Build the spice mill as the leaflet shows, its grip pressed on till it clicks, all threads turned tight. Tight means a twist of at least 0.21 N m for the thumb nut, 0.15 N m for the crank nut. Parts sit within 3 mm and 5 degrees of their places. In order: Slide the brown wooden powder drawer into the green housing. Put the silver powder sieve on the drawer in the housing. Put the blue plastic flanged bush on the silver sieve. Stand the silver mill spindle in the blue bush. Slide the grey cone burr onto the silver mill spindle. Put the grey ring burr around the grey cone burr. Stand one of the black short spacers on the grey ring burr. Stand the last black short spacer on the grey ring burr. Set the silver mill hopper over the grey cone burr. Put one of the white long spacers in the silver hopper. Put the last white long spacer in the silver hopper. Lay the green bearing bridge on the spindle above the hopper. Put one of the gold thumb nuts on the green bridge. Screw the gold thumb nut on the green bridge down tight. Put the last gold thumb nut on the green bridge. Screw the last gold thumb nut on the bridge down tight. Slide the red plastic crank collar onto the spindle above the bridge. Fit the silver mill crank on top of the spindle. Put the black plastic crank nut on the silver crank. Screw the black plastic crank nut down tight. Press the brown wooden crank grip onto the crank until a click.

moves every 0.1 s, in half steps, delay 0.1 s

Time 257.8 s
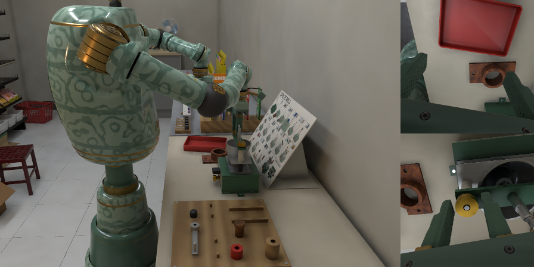C520 R536611552500600500527500404036e509563484 L502603620500600501598500478098e452536670

R498500498500440500500
R500498500502478500500
R500498500
hold
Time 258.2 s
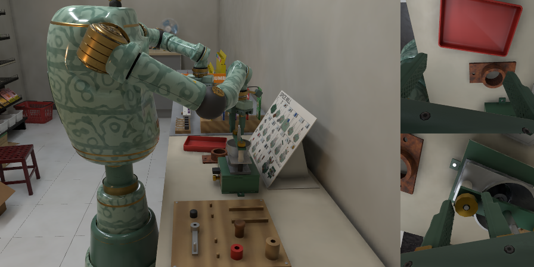C520 R536611551500600500560501420036e509564484 L502603620500600501598500478098e452536670

R498500500500502500464
hold
hold
hold
R500500498498506500500
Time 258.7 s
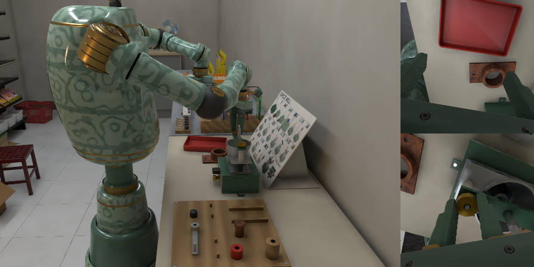C520 R536611552499600501559501420025e509564484 L502603620500600501598500478098e452536670

R500500498498544500500
R500500498498584500500
R500502498498602500500
R500502498498606500500
